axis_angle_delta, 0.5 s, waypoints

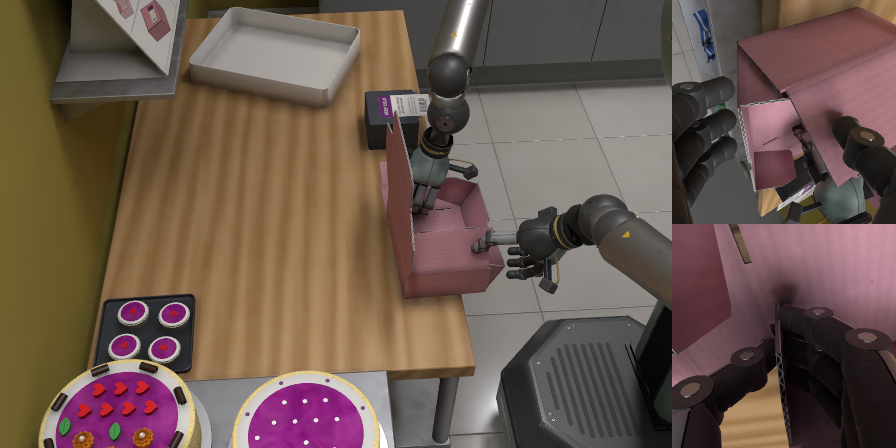R 545 -88 855, 23 1 -97, 13 99 4, 0, tips 0 -9 143, 23 4 147, 0 5 146, -23 6 145. L 418 115 919, 54 -37 -75, 82 4 57, 66, tips 0 43 145, 23 -40 147, 0 -40 147, -23 -41 146. Base. Camera 736 1035 1992, -2 -69 -73, -100 5 -2

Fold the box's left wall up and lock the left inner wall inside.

right position: -0.2 -0.1 -1.4; rotation: -0.31 0.90 0.30 0.7; thumb: 0.0 2.0 -1.0; index: 0.0 -1.3 -0.6; middle: 0.0 -1.1 -0.4; ring: 0.0 -0.9 -0.4
left position: 2.4 -3.0 -1.2; rotation: 0.72 0.29 0.62 2.8; gripper: 6.6; thumb: 0.0 0.0 0.0; index: 0.0 0.0 0.0; middle: 0.0 0.0 0.0; ring: 0.0 0.0 0.0
base: 0.0 0.0 0.0
